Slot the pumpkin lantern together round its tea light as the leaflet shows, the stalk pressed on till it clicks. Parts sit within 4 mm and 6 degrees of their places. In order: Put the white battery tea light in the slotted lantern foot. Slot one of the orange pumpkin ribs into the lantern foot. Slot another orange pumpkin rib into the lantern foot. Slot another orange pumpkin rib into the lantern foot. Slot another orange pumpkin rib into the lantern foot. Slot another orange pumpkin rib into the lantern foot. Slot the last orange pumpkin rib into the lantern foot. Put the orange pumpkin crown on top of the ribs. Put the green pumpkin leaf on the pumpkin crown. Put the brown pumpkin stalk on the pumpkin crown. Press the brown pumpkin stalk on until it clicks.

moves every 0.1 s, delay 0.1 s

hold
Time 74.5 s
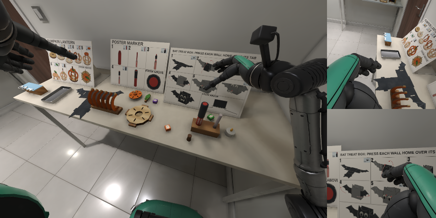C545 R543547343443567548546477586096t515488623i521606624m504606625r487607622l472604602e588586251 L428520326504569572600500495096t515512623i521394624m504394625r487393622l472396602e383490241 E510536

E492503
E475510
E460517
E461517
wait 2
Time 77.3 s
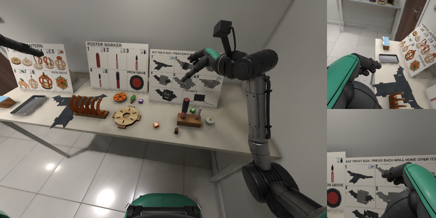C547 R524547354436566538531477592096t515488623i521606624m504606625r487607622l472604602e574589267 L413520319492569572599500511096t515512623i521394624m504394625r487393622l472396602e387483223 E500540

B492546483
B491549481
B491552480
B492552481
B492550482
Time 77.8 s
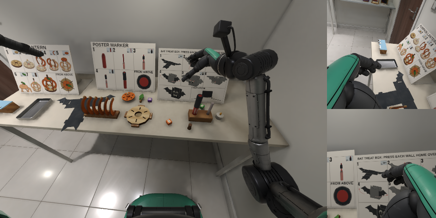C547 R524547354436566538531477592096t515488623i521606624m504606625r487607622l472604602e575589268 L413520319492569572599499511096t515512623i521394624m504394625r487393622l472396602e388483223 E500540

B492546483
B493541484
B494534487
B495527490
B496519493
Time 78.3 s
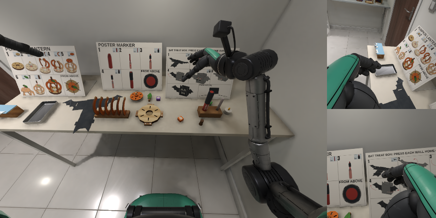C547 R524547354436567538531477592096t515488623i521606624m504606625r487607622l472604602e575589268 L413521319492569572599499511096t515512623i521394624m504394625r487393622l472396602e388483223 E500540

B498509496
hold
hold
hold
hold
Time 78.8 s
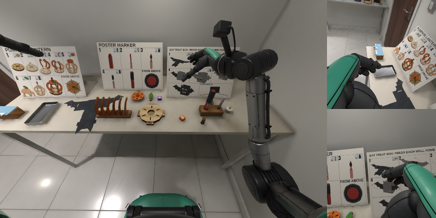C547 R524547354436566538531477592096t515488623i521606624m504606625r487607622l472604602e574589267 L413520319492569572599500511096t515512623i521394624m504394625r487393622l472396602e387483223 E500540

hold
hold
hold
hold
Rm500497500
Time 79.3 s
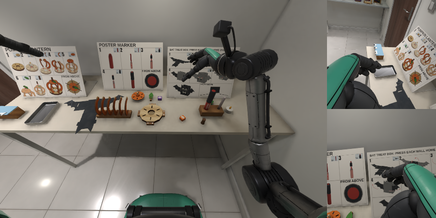C547 R524547354436566538531477592096t515488623i521606624m504606625r487607622l472604602e574589267 L413520319492569572599500511096t515512623i521394624m504394625r487393622l472396602e388483223 E500540

Ri498500500m500480498r500487501l500497502
Ri496500500m500453483r500460494l502476507
Ri495500500m502445459r502439468l506444494
Rm503462454r503450451l507440465
Ri498500500m502485468r502476457l504463454
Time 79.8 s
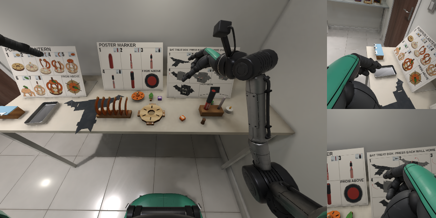C547 R524547354436566538531477592073t515488623i516605624m506546587r489544592l477547595e575589267 L413520319492569572599499511096t515512623i521394624m504394625r487393622l472396602e388483223 E500540

Rr501495479l501491465
hold
Rm500500499r500501495l501501495
hold
Rr500500498 Li501500500r500513502l500503502
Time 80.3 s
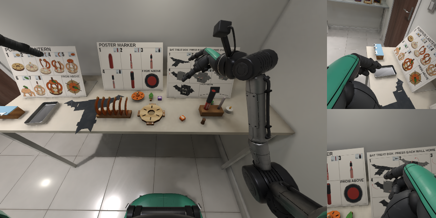C547 R524547354436566538531477592072t515488623i515606624m506543575r490540568l479539560e575589267 L413520319492569572599499511096t515512623i521394624m504394625r487393622l472396602e388483223 E500540

Rr500500499 Li502500500m501500500r501546492l502524507
Rr500500499 Li502500500m502500500r502561468l506556494
Lr502549450l507560465
Lr502521459l504537454
Ll501508468
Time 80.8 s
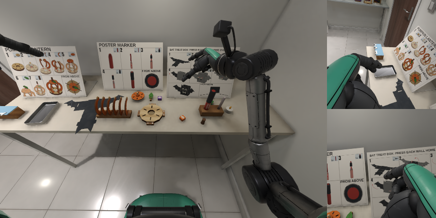C547 R524547354436566538531477592072t515488623i515606624m506543574r490540567l479539560e575589267 L413520319492569572599499511096t515512623i523394624m506394625r490461576l479462574e388483223 E500540

Lr500500494l500499486
Lr500500495l501499494
L500501500500500499500r500499495
L501503500500500496500r500500498
L502507500500499491500r500499499e498504498
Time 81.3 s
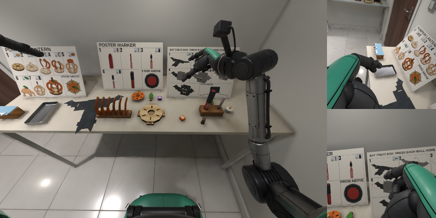C547 R524547354436566538531477592072t515488623i515606624m506543574r490540567l479539560e575589267 L413521319494569572599497511096t515512623i523394624m506394625r490460567l479461559e387484223 E500540

L504512501500498485500e497505496
L506516501501498480500r500499499e494509495
L510518501501497473500e492512494
L515519501501496467500e491515493
L521518502501494461500e490518494
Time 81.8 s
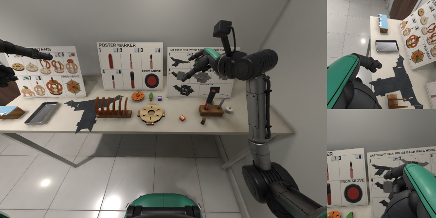C547 R524547354436566538531477592072t515488623i515606624m506543574r490540567l479539560e575589267 L419529319518566573589457516096t515512623i523394624m506394625r490460566l479461559e384489220 E500540

L527515504501492456500e489521495
L533509506501490451500e488523496
L537500508500488446500e487526498
L538489510499486441500e487528499
L536479512496485437500e487530501
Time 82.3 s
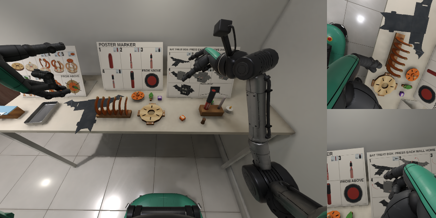C547 R524547354436566538531477592072t515488623i515606624m506543574r490540567l479539560e575588268 L437530323549531581515405528096t515512623i523394624m506394625r490460566l479461559e378501218 E500540

L530469516493483434500e488531505
L523463520489482432500e489532509
L513459525485482431500e490532512
L503460529481482431500e492530515
L493466533476483432500e494526518
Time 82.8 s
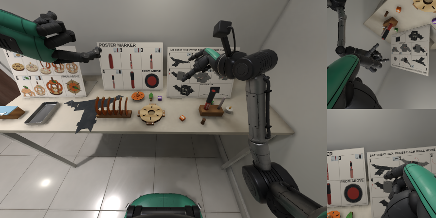C547 R524547354436566538531477592072t515488623i515606624m506543574r490540567l479539560e575589267 L446511335532499595411466530096t515512623i523394624m506394625r490460566l479461559e373517224 E500540

L486475537472484433500e496523522
L482488540468485436500e497520524
L483503542465486439500e499517526
L485516541463486444500
L490528539461487449500
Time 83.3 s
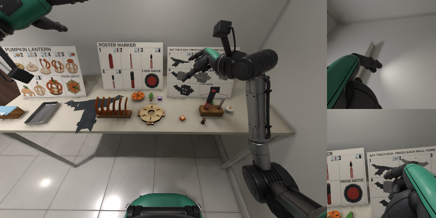C547 R524547354436566538531477592072t515488623i515606624m506543574r490540567l479539560e575589267 L437510355518533593434574486096t515512623i523394624m506394625r490460566l479461559e372526236 E500540

Re500500500 L496536534460487454500e503507528
L501543528460488459500e503502526
L506548521459487462500e505498526
L510552513460487469500e505497524
L511548505464488476500e505495520
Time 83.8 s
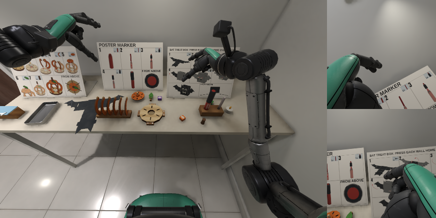C547 R524547354436566538531477592072t515488623i515606624m506543574r490540567l479539560e575589267 L440534367539571559501564423096t515512623i523394624m506394625r490460566l479461559e374528249 E500540

L512544500467489480500e505494518
L511538496471490484500e505494515
L509533493474491489500e505495514
L508527491478493492500e504494511
L506522491482494494500e504495509
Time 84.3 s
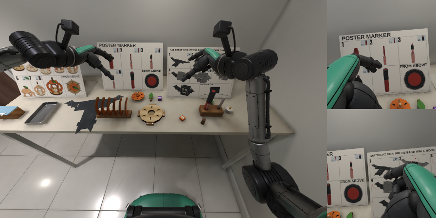C547 R524547354436566538531477592072t515488623i515606624m506543574r490540567l479539560e575589268 L445555363552581528528514405096t515512623i523394624m506394625r490460566l479461559e377525257 E500540

L504515493487495496500e502496505
L503509495492497498500
L501504497496499499500
hold
hold
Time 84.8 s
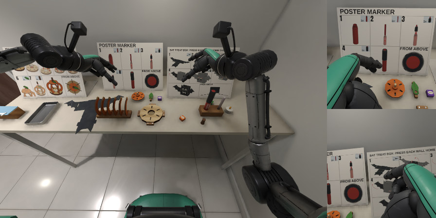C547 R524547354436566538531477592072t515488623i515606624m506543574r490540567l479539560e575589267 L447560361554582519533500406096t515512623i523394624m506394625r490460566l479461559e378524259 E500540

R510503500499500500500t500503501i500498501 L500497498500505500500t500497501i500506501m500503500
R521508500498500499500t500508502i500492502 L500494496500510500500t500492501i500511501m500508500
R536514501498500498500t500511501i500488501 L499491494500516500500t500488501i500514501m500512500
R547519502497500498500t500512500i500489500 L499489492500520501500t500488500i501512500m500512500
R555522502496500498500t500510500i500493499 L500490492501518500500t500489500i501511500m500512500
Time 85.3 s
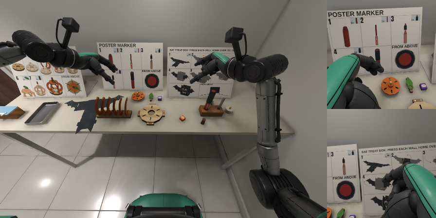C547 R538553355437569536531480593053t515499625i515592626m506543574r490540567l479539560e581590262 L447557358557582507513499401077t515500624i523410626m506406625r490460566l479461559e377524258 E500540

R558523501495500497500t500511500i500492500 L501492494501514500500t500488500i500511500m500512500
R558525501495500497500t500503500i500497500 L500496497500508500500t500486500i500512500m500512500
R557526502496500497500t500512500i500487500m500500498r500501498l500501499 L500498499500503500500t500488500i500512500m500512500
R556528502496500497500t500502500i500498500m500500499r500500499l500501500 Lt500490500i500512500m500512500
R556530502495500497500t500503500i500497500m500500501 Lt500491500i500513500m500512500
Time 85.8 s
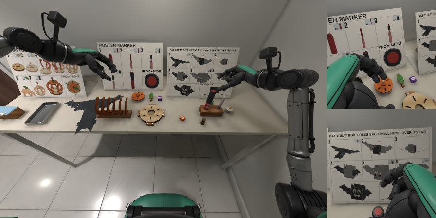C547 R568567355440574530529486595034t515512625i515580626m506543573r490540565l479540559e592588251 L447554356557582500499500400040t515482624i524428626m506425625r490460566l479461559e377524257 E500540

R555531502495500497500t500507499i500492499m500500501 Lt500491500i500506500m500512500
R554532502495500498500t501517498i501482497m500500497r500500497l500500498 Lt500490500i500506500m500505500
R554533501495500497500t500501500i500499500m500500499r500500501l500499500e509496496 Lt500491500m500505500
R552534502496500497500t499493501i499509501m500500501r500500501e508495499 Lt500496500m500503500
R542537504496500497500t499490501 Li500502499m500502499
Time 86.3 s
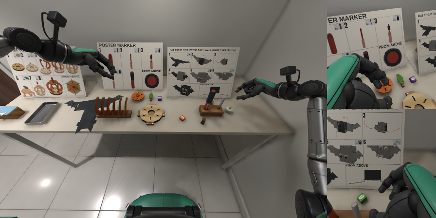C547 R597585356443579523528493596028t515517624i515576625m506543573r490540566l478539559e598585248 L447554356557582500499500400017t515469625i524438626m506437626r490460566l479461559e377524257 E500540

R530538505496501497500 Lt500494498i499504498m500504498r500500498l500500499
R510533505497501497500 Lt500499500i500499500m500501500r500500499l500500501
R495524504 Li500498501l500500501
R492513502499500499500 Lr500500501
R496504501
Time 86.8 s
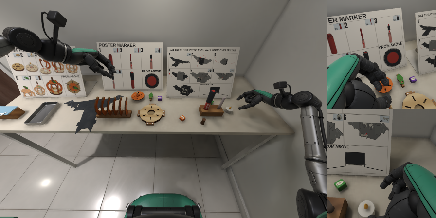C547 R603600358446582519528496596035t515512625i515581626m506543574r490540566l478539559e598586248 L447554356557582500499500400015t515468624i524438626m506438625r490460566l479461560e377524257 E500540

hold
hold
R498506500
R496512500
R494516500
R493516501
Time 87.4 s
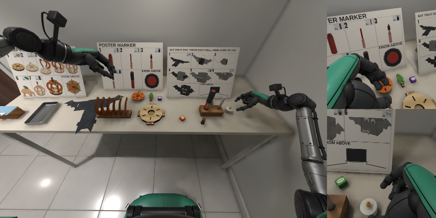C547 R602603358446582519528497596035t515512625i515581626m506543574r490540566l478539559e596587248 L447554356557582500499500400015t515469624i524438626m506438625r490460566l479461560e377524257 E500540

R492517501
R492515502
R492513502
R493511503
R496507501
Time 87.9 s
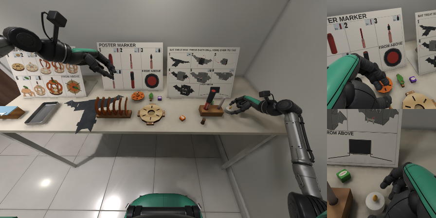C547 R597611359446582519528497596035t515512625i515581626m506543574r490540566l478539559e593589247 L447554356557582500499500400015t515469624i524438626m506438625r490460566l479461560e377524257 E500540

hold
hold
R500499500
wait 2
Rt500507500i500495500
hold
Ri500495500
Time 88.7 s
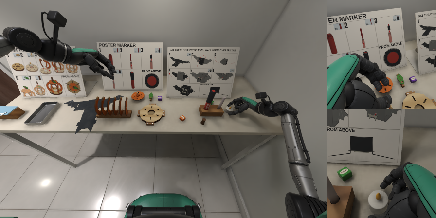C547 R597612359446582519528497596030t515516625i515579626m506543574r490540566l478539559e593589247 L447554356557582500499500400015t515469624i524438626m506438625r490460566l479461560e377524257 E500540

Rt500505500i500494500
Rt500504500i500494500
Rt500504500i500494500
Rt500505500i500493500
Rt500503499i500496499
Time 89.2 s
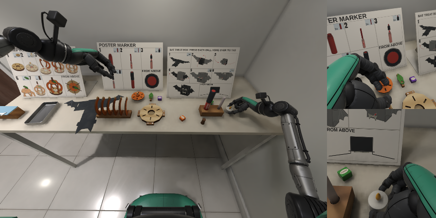C547 R597612359446582519528496596020t515522625i515571626m506543574r490540566l478539559e593589247 L447554356557582500499500400015t515469624i524438626m506438625r490460566l479461560e377524257 E500540

Rt501507498i501493498m500500499r500500499l500500499
Rt501511497i502489497m500500497r500500497l501500497
Rt501513497i502488497
Rm500500497r500500497l501501497
Rm500500497r500500497l501501497
Rm500500497
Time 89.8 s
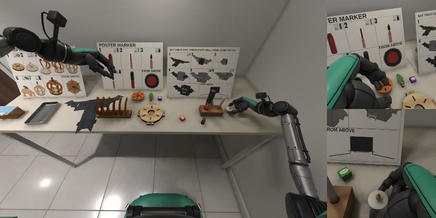C547 R597612359446582519528497596019t515523624i516570625m506544570r490540562l479540555e593589247 L447554356557582500499500400015t515469624i524438626m506438625r490460566l479461560e377524257 E500540

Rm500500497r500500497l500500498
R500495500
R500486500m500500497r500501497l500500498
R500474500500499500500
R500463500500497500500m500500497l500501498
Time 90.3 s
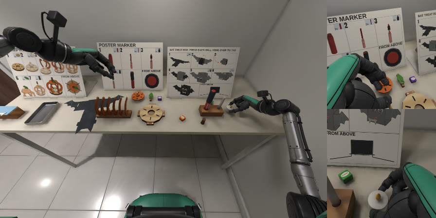C547 R597607359446582519528496596019t515523624i516570625m506544566r490540558l479540552e594588248 L447554356557582500499500400015t515469624i524438626m506438625r490460566l479461560e377524257 E500540

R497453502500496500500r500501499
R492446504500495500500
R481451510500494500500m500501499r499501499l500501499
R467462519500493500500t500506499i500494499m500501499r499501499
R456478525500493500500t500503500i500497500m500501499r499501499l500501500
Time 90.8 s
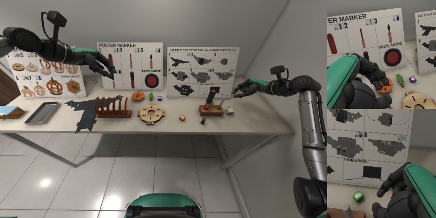C547 R589583364445582514519496598002t516534622i517559623m506544563r490542556l478541551e598581258 L447554356557582500499500400015t515469624i524438626m506438625r490460566l479461560e377524258 E500540

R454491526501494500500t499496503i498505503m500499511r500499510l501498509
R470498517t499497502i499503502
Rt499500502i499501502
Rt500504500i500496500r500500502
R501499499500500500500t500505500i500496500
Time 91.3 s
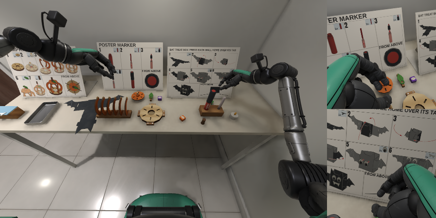C547 R576580371444582511513496599003t515534624i515560626m506543574r490541566l479539559e594579266 L447554356557582500499500400015t515469624i524438626m506438625r490460566l479461560e377524257 E500540

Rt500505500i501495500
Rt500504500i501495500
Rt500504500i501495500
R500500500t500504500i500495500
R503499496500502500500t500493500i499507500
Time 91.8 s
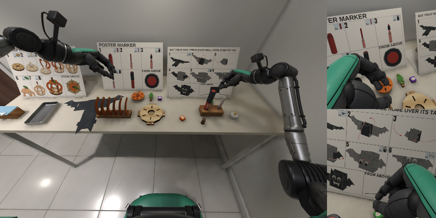C547 R576580371444582511513496599000t515540624i516554626m506543574r490541566l479539560e594579266 L447554356557582500499500400015t515469624i524438626m506438625r490460566l479461560e377524257 E500540

R508496491500504500500t500487500i499514500
R515493483500508500500t500482500i499521500
R522491476500511500500t500481500i499519500
R527493470500514501500t500484500i500515500
R531498466500516501500
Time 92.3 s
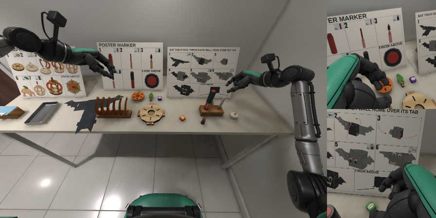C547 R585577361446582520529496596028t515517625i515577626m506543574r490540566l479539560e598583256 L447554356557582500499500400015t515469624i524438626m506438625r490460566l479461560e377524257 E500540

R532507465500518500500
R531515465499518500500
R528523468499518501500
R525529472499518501500
R520534479499518500500
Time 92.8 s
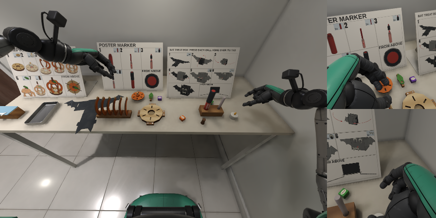C547 R601586345455582536559496581035t515512625i516581626m506543574r490540566l479539560e595590235 L447554356557582500499500400015t515469624i524438626m506438625r490460566l479461560e377524257 E500540

R513535486500517500500
R504531495500513500500
R497524503500507500500
R495515506
R497507503
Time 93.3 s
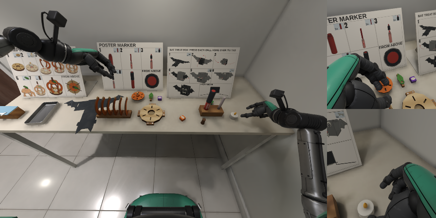C547 R603600343463582544573497568035t515512625i516581626m506543574r490540566l479539560e586595228 L447554356557582500499500400015t515469624i524438626m506438625r490460566l479461560e377524257 E500540

hold
hold
hold
R498506502
R496512504
R495515504
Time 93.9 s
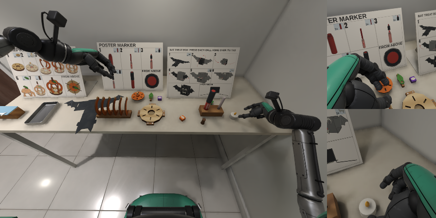C547 R602603344463582544573497568035t515512625i516581626m506543574r490540566l479539560e585596228 L447554356557582500499500400015t515469624i524438626m506438625r490460566l479461560e377524257 E500540

R494516505
R494516506
R494514507
R494512506
R494511505
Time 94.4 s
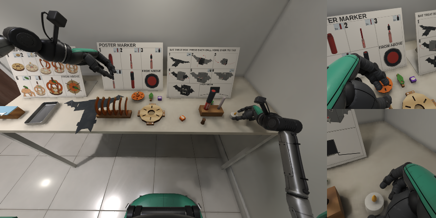C547 R599611347463582544573497568035t515512625i516581626m506543574r490540566l479539560e582597229 L447554356557582500499500400015t515469624i524438626m506438625r490460566l479461560e377524257 E500540

R497507503
hold
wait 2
Rt500506500i499495500
hold
Rt500506500i500495500
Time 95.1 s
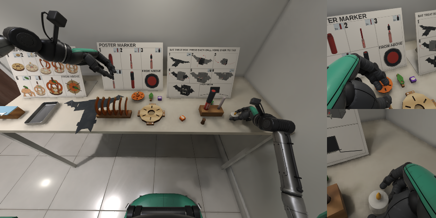C547 R598612348463582544573497568029t515516625i515578626m506543574r490540566l479539560e581597229 L447554356557582500499500400015t515469624i524438626m506438625r490460566l479461560e377524257 E500540

Rt500505500i500493500
Ri500493500
Rt500504500i500493500
Rt500505500i500492500
Rt500503499i500495499
Rt500507498i501491497m500500498r500500498l500500499
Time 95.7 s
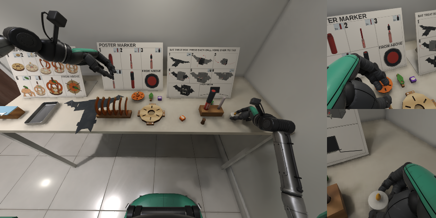C547 R598612348463582544573497568021t515521625i515570627m506543574r490540566l479539560e581597229 L447554356557582500499500400015t515469624i524438626m506438625r490460566l479461560e377524257 E500540

Rt501512497i502488496m500500497r500500497l500500497
Rt501513497m500500497
Rm500500497r500500497l501501497
Rm500500497r500500497
Rm500500497l501501498
Rm500500497r500500497l500500498
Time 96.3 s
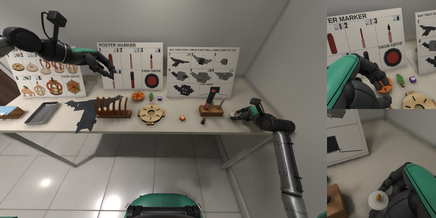C547 R598612348463582544573497568020t515521624i515569625m507544568r490540561l479540555e581597229 L447554356557582500499500400015t515469624i524438626m506438625r490460566l479461560e377524257 E500540

Rl501498499
hold
hold
hold
Rr500501500
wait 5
R500490500
R498480499
R487472497500499500500
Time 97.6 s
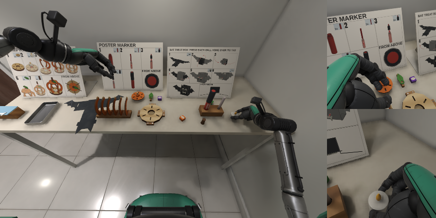C547 R598608348463582544573497568020t515522624i515569625m507544567r490541559l480538554e582597230 L447554356557582500499500400015t515469624i524438626m506438625r490460566l479461560e377524257 E500540

R474469494500497500500
R458472491500495500500
R447478488500493500500
R442482486500493500500
R442483486500492500500
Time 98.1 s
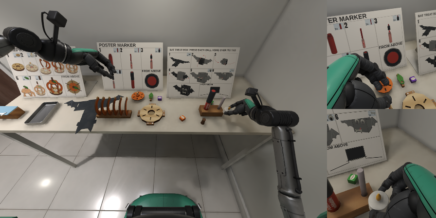C547 R576595342459582541567496574020t515522624i515569625m507544567r490541559l480538554e578599229 L447554356557582500499500400015t515469624i524438626m506438625r490460566l479461560e377524257 E500540

R442483487500492500500
R441484489499492501500
R440486492499490501500
R439489496500488500500
R439494501500486500500e492500519
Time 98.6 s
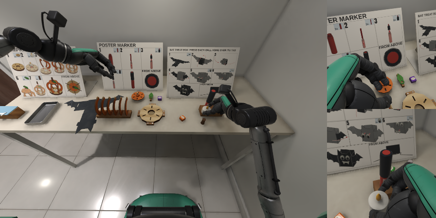C547 R544588337453582533554496584020t515522624i515569625m507544567r490541559l480538554e571600234 L447554356557582500499500400015t515469624i524438626m506438625r490460566l479461560e377524257 E500540

R439497507500485501500e504496527
R440501512500483501500e504495531
R441505517500481500500
R442508522501480500500e492493534
R443511525501479501500e499488538
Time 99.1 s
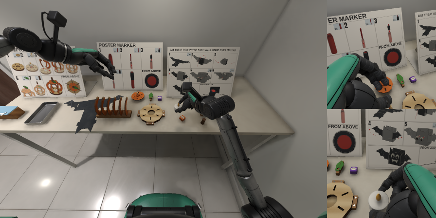C547 R512589344446582518525496597020t515522624i515569625m507544567r490541559l480538554e569598250 L447554356557582500499500400015t515469624i524438626m506438625r490460566l479461560e377524257 E500540

R445513526500478501500e500484541
R447514527500478501500e497481542
R453518525501478501500e494482537
R462523521501479501500e499481532
R478525513501485501500e503487520
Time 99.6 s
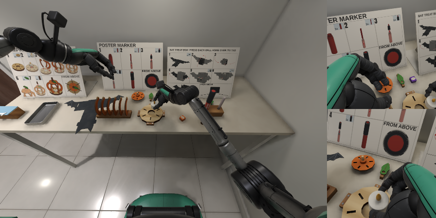C547 R485598355443582495485496599019t515522624i515569625m507544567r490541559l480538554e567588270 L447555356557582500499500400015t515469624i524438626m506438625r490460566l479461560e377524257 E500540

R494522507501492501500
R501514502
R501505500500499501500
hold
hold
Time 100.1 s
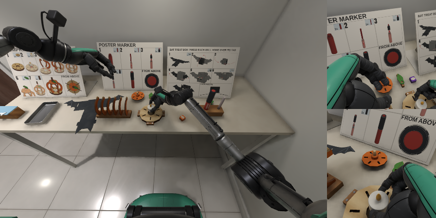C547 R483604357443582491477495597019t515522624i515569625m507544567r490541559l480538554e568587272 L447554356557582500499500400015t515469624i524438626m506438625r490460566l479461560e377524257 E500540

R501504497
R500507493
R500505494
hold
R500500500
